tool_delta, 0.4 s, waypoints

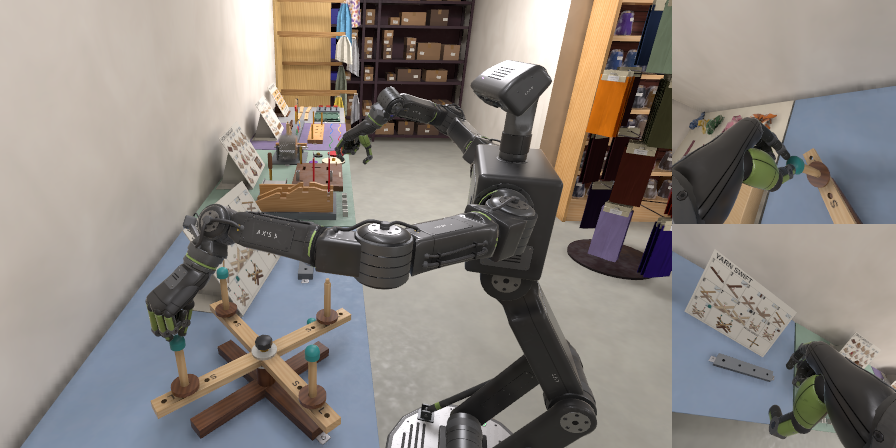R 62 397 1350, -1 100 -1, -97 -1 26, 39, tips 15 10 115, 15 84 115, 6 43 74, -10 41 66, -21 39 60. L -290 518 640, -1 100 0, 76 1 64, 1, tips 15 -35 124, 16 -58 125, 6 -44 74, -10 -40 66, -21 -39 59. Base. Camera 772, 1 42 91, 100 -1 0

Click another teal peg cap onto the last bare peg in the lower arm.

R500500500500500500501t500501499i500500500m500500500l500500500 L500498514500500500501t500499500i499500501m500500500r500500501l501500500 B500500500
